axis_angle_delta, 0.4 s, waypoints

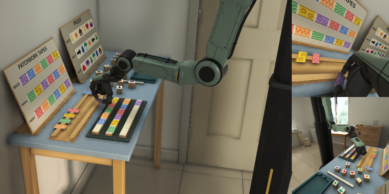R 635 -14 836, 8 6 -99, 93 -35 5, 20, tips 22 29 129, 23 84 130, 8 52 83, -13 49 74. Base. Camera -183 1212 1565, 40 -81 -43, -89 -45 3

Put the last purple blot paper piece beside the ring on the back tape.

position: -5.0 8.7 0.0; rotation: 0.15 -0.07 -0.99 28.0; gripper: 1.8; thumb: 0.0 0.1 0.0; index: 0.0 -0.1 0.0; middle: 0.0 0.0 0.0; ring: 0.0 0.0 0.0
base: 0.0 0.0 0.0
